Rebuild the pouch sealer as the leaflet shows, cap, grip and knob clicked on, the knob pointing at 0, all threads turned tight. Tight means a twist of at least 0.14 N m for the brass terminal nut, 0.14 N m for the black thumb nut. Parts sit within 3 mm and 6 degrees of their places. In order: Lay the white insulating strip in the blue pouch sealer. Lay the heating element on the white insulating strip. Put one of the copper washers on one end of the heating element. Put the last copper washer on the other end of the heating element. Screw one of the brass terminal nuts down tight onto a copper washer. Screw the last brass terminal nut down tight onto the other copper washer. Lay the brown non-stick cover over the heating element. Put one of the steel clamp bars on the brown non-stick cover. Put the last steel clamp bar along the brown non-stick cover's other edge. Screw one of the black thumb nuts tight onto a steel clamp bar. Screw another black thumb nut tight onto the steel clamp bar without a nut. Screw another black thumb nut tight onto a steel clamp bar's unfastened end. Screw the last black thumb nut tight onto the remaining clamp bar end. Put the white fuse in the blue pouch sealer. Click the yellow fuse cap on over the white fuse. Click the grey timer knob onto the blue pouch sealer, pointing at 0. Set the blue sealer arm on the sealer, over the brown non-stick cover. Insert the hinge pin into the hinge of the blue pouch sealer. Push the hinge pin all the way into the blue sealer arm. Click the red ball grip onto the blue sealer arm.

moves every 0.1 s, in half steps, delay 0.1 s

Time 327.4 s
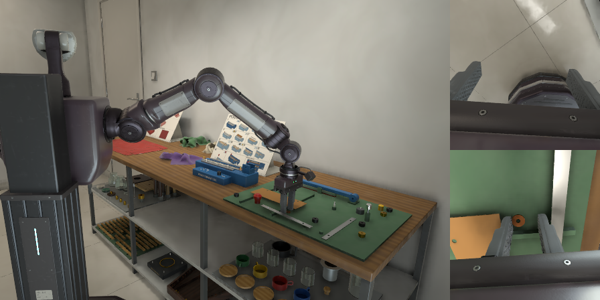C513 R556614499500600500427500431032e486504492 L309649617500600500600500507110e312605530

hold
R500500500
hold
R499500498
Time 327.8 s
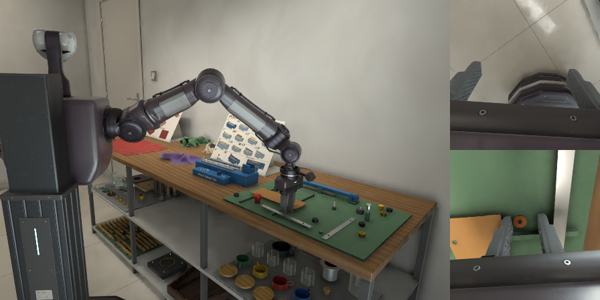C513 R557615500500600500427500431032e486505493 L309649617500600500600500507110e312605530

R500502497
R499504498
R499502498
R499502498
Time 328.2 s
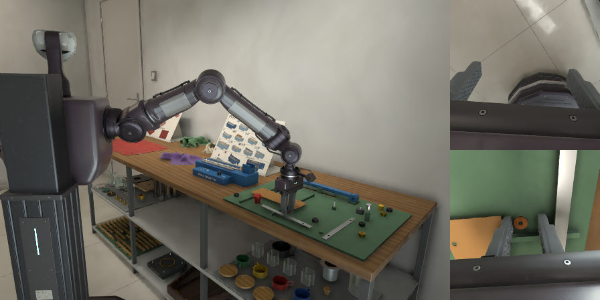C513 R557616500500600500427500431032e487505493 L309649617500600500600500507110e312605530

hold
hold
R498500497500500500494
hold
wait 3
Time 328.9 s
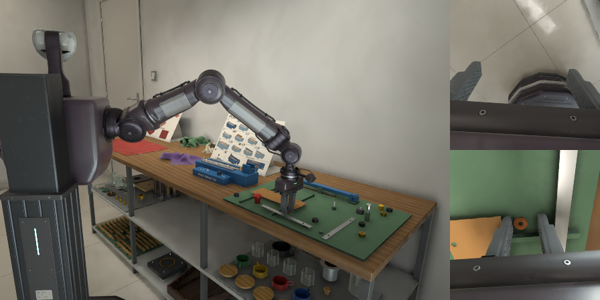C513 R557616500500600500427500431026e487505492 L309649617500600500600500507110e312605530

R499500498500500500494
hold
R497500500500500500494
hold
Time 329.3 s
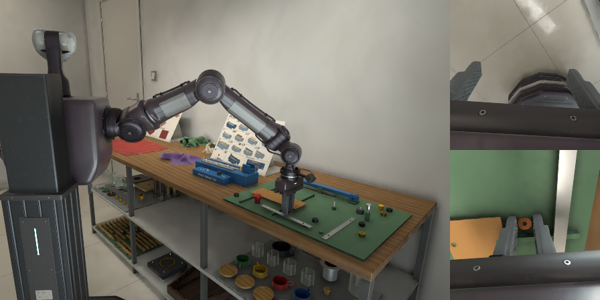C513 R557616500500600500427500431018e487505493 L309649617500600500600500507110e312605530

R499500498500500500494
hold
R499500498500500500494
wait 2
R499482498
R497462500
